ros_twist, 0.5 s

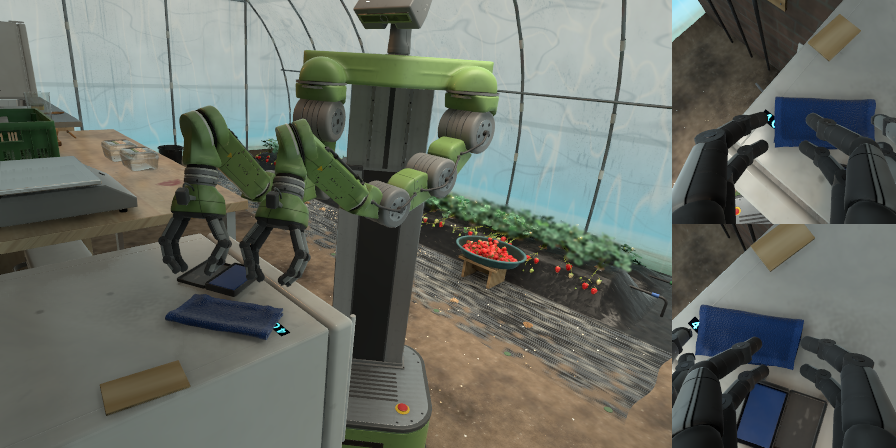R 580 -364 88, 37 2 -93, 4 -100 -1, 42, tips 18 -32 147, 18 26 146, -18 27 146, -18 -26 146. L 593 -217 90, 50 -7 -86, -14 -99 0, 42, tips 18 32 147, 18 -26 146, -18 -26 147, -18 26 147. Camera 1271 -71 453, -93 -5 -35, -8 100 6

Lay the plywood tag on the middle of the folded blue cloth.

right_twist: {linear: {x: 0.000, y: -0.011, z: 0.020}, angular: {x: 0.00, y: 0.00, z: 0.00}}
right_gripper: {position: 0.038}
right_thumb: {thumb_x: 0.000, thumb_y: -0.001, thumb_z: 0.002}
right_index: {index_x: 0.000, index_y: 0.005, index_z: 0.002}
right_middle: {middle_x: 0.000, middle_y: 0.004, middle_z: 0.001}
right_ring: {ring_x: 0.000, ring_y: -0.005, ring_z: 0.002}
left_twist: {linear: {x: 0.001, y: 0.009, z: 0.021}, angular: {x: 0.00, y: 0.00, z: 0.00}}
left_gripper: {position: 0.036}
left_thumb: {thumb_x: 0.000, thumb_y: -0.004, thumb_z: 0.000}
left_index: {index_x: 0.000, index_y: 0.000, index_z: 0.000}
left_middle: {middle_x: 0.000, middle_y: 0.000, middle_z: 0.000}
left_ring: {ring_x: 0.000, ring_y: 0.000, ring_z: 0.000}
